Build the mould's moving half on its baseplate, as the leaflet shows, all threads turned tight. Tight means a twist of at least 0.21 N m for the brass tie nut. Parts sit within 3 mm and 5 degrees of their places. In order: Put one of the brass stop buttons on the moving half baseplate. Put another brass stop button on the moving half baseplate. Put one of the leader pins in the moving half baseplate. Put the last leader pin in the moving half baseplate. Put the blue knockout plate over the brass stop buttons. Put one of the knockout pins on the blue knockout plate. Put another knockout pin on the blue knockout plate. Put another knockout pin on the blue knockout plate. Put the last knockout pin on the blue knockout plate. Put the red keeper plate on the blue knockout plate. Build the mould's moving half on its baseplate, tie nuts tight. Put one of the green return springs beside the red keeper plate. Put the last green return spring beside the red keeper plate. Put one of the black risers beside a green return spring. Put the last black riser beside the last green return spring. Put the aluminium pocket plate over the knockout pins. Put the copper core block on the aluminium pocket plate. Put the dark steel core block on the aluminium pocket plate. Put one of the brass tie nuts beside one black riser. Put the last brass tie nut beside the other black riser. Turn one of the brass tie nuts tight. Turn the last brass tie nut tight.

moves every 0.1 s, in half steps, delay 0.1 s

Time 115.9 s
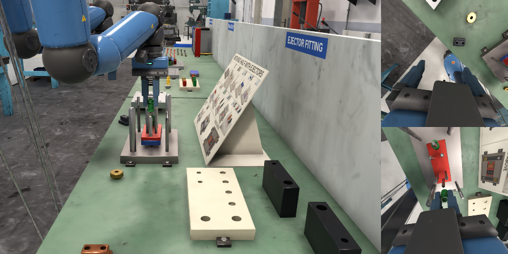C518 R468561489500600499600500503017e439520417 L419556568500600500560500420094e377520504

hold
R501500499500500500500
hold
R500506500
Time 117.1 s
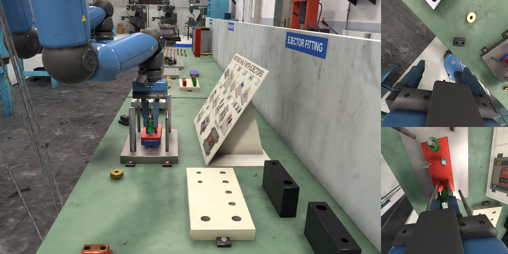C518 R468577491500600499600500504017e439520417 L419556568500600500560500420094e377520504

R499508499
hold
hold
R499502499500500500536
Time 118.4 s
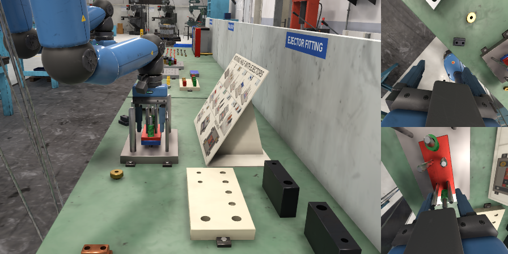C518 R468580490500600499600500504053e438520417 L419556568500600500560500420094e377520504

R500444500
R500416497
R511410485
R526424466
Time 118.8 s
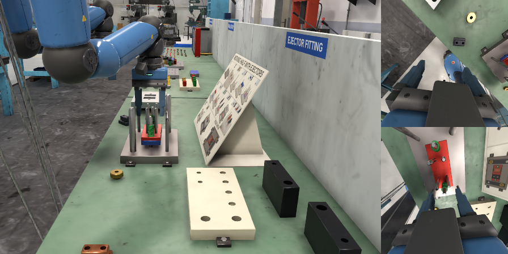C518 R468565490500600499600500504053e439520417 L419556568500600500560500420094e377520504

R544454441
R564486415
R574508400
R576516396
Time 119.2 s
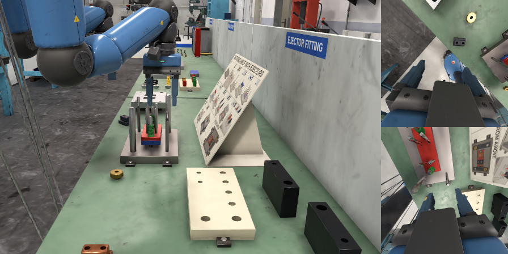C518 R479557476499600499600501504053e438520413 L419556568500600500560500420094e377520504

R577518395
R579520396
R577520398
R577520398499502499500
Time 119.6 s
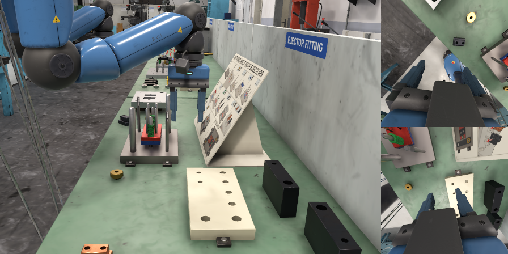C518 R496561453499600500600501504053e434520407 L419556568500600500560500420094e377520504

R579518396
R580518395
R580518395
R579518396
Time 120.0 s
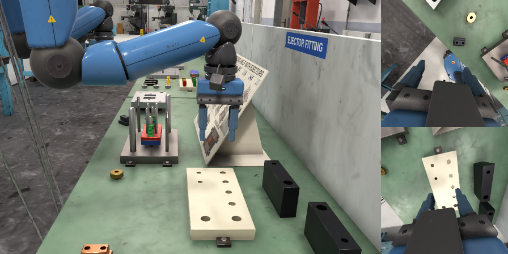C518 R513565430499600500600501503053e437520408 L419556568500600500560500420094e377520504

R577518395
R579520396
R579518396499500499500
R580518395
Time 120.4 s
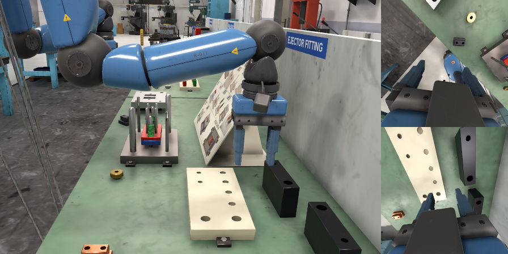C518 R530569408499600500600501503053e449519408 L419556568500600500560500420094e377520504

R580518395
R577518395
R573516402
R565514414
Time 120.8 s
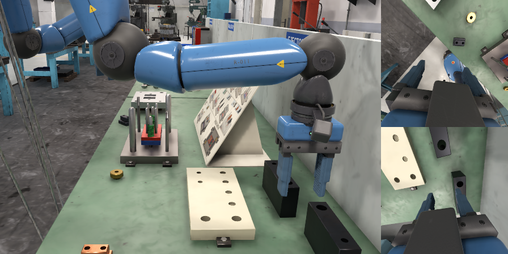C518 R546573385499600500600501503053e466515402 L419556568500600500560500420094e377520504

R551510432
R535506455
R518504475
R508502490
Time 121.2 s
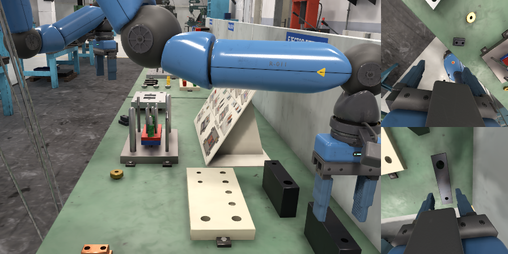C518 R556575373499600500600501503053e479508395 L419556568500600500560500420094e377520504

hold
hold
R499512501501502499500
R499528501
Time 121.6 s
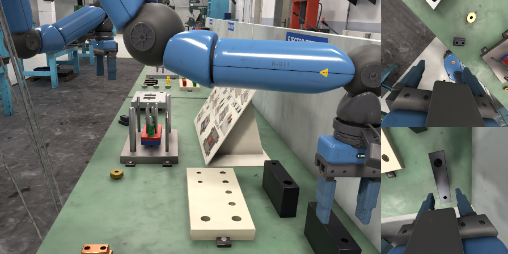C518 R557575372500600499600500503053e480507394 L419556568500600500560500420094e377520504

R497540500
R499542499500502500500
R500534500
R499522501
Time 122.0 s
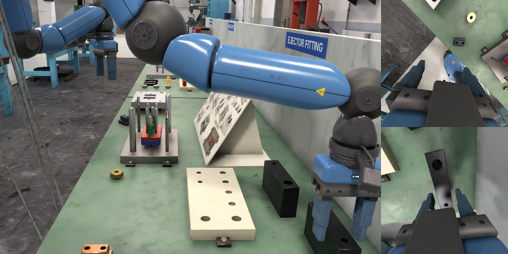C518 R556584372500600500600500501053e481506394 L419556568500600500560500420094e377520504

R499510501
hold
hold
R500500500
hold
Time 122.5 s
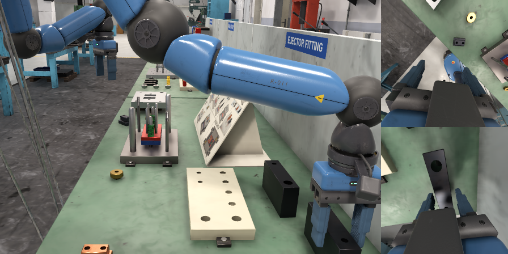C518 R556586372500600500600500501053e482506394 L419556568500600500560500420094e377520504

R500500500501500499460
R500500500500500500460
R499500499500500500460
R500498500
R499498501500500500460
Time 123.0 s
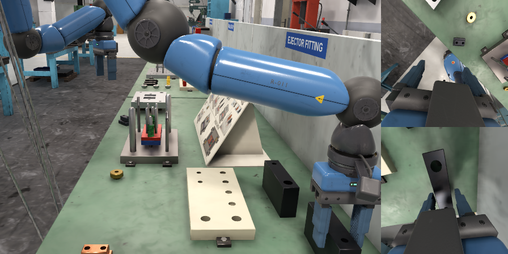C518 R556586372500600500600500501042e482506393 L419556568500600500560500420094e377520504

R500498500500500500490
R500496500500500500490 L497500503
R500488500500500500490 L485500508
R499476501 L471500516
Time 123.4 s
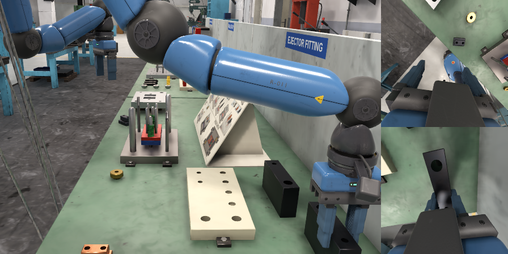C518 R556586372500600500600500501034e482506393 L419556568500600500560500420094e377520504

R491456508 L455500525
R479444519 L446500530
R464432532501504499500 L453500526
R453430540500510500500 L469500517
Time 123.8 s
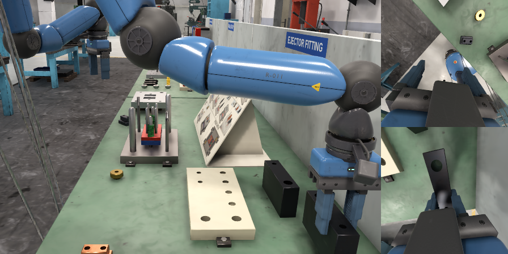C518 R554579374500600500600500501034e477509395 L411556573500600500560500420094e375520505

R450436543500514500500 L484500509
R451446544500516500500
R452462551503518500500
R452476563503520500500
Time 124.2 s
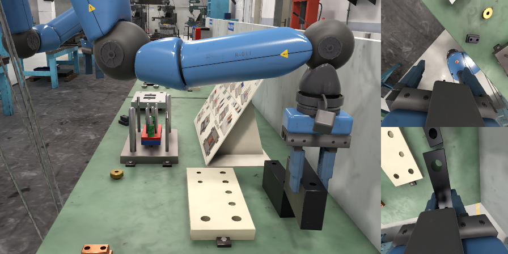C518 R544566383501600499600499492034e466515400 L406556575500600500560500420094e375520505

R452482578500522500500
R455482590500524500500
R453482597503526500500
R449480595503526500500
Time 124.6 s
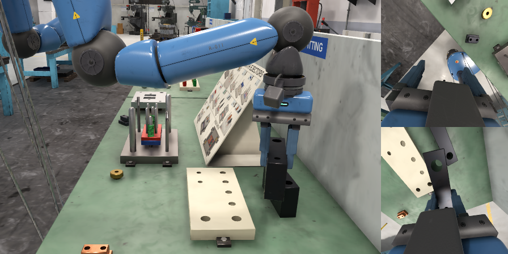C518 R534563399501600499597499475034e455518406 L407556575500600500560500420094e375520505

R438482586501526501500
R428482576501526499500
R421482571501526499500
R419482571503526500500
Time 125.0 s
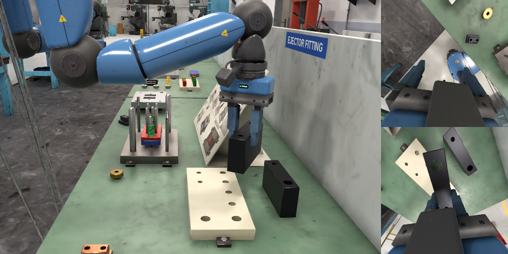C518 R521560418501600499590499456034e443520408 L407556575500600500560500420094e375520505

R419482571501526501500
R420482573501526501500
R428482579503528500500
R436484585501528499500
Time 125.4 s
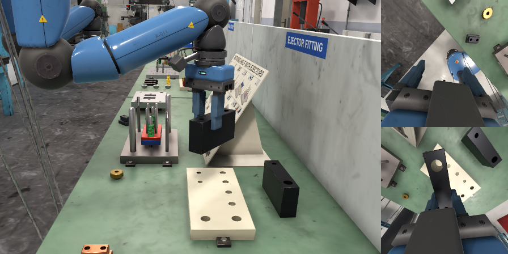C518 R503556434500600499579499439034e432520406 L406556575500600500560500420094e375520505

R449488592501526499500
R460492599503526500500
R481494604503524500500
R499494606503522500500
